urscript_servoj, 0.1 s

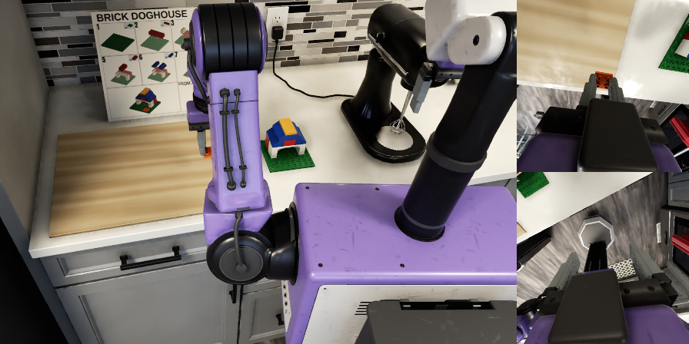R joints 170 35 48 110 5 -110 86, 361 -149 326, 0 0 -100, 0 -100 0, 94. L joints 161 4 -8 113 13 -56 18, 456 311 120, 0 1 -100, 18 -98 -1, 25. Torso joints 764. Base. Camera -325 270 795, 72 -7 -69, -4 -100 7
servoj([2.9594, 0.6168, 0.8379, 1.9207, 0.0793, -1.9231, 1.4975]) # right
rq_move(0) # right
servoj([2.8168, 0.0706, -0.1444, 1.9708, 0.2247, -0.9798, 0.3098]) # left
rq_move(188) # left
set_torso([0.764])
set_base([0.000, 0.000, 0.0000])

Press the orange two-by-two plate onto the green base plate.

servoj([2.9589, 0.6181, 0.8379, 1.9223, 0.0778, -1.9211, 1.4970]) # right
servoj([2.7789, -0.0261, -0.0001, 1.9048, 0.3063, -1.0184, 0.4529]) # left
rq_move(255) # left
set_base([0.000, 0.000, -0.0002])
